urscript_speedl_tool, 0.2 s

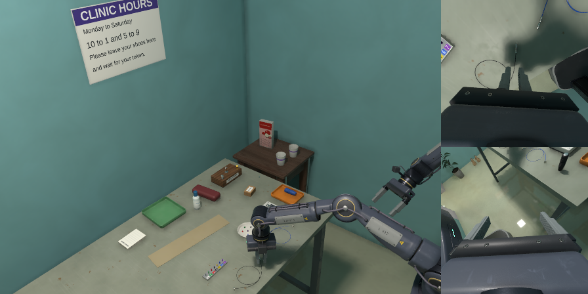R 622 1041 1212, -71 65 -27, -22 16 96, 110. L 90 1153 1055, 0 100 -1, 100 0 6, 16. Base. Camera 1994, -3 50 86, 100 7 0

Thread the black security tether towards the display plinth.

speedl(in_tool([0.000, 0.000, 0.000, 0.00, 0.00, 0.00]), a=5) # right
rq_move(0) # right
speedl(in_tool([0.000, 0.000, 0.000, -0.01, 0.00, 0.01]), a=5) # left
rq_move(218) # left
set_base([0.000, 0.000, 0.00])
